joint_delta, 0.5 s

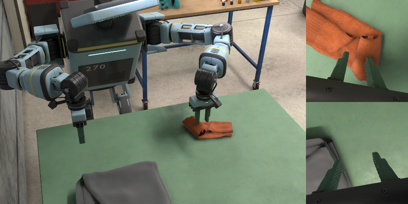R joints 133 33 -89 83 94 -95 -36, 598 -194 164, 9 -1 -100, -99 6 -9, 61. L joints 136 54 -109 99 97 -81 46, 532 321 58, 1 1 -100, 4 -100 -1, 33. Torso joints 351. Base. Camera 1702 -267 1091, -77 24 -59, 30 95 0

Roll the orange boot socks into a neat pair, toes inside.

L514470502502497467546508 B500500500
